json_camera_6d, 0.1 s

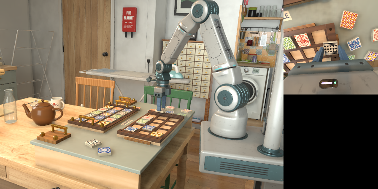R 106 71 1389, -4 97 24, 49 -19 85, 47. Base. Camera 556, 4 -97 -23
{"arm": {"position": [0.106, 0.071, 1.389], "rotation": [-0.868, -0.149, 0.473, 0.495, -0.187, 0.849], "gripper": 0.047}, "base": [0.000, 0.000, 0.000]}

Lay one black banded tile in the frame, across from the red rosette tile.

{"arm": {"position": [0.121, 0.084, 1.341], "rotation": [-0.885, -0.142, 0.444, 0.464, -0.192, 0.865], "gripper": 0.038}, "base": [0.000, 0.000, 0.000]}
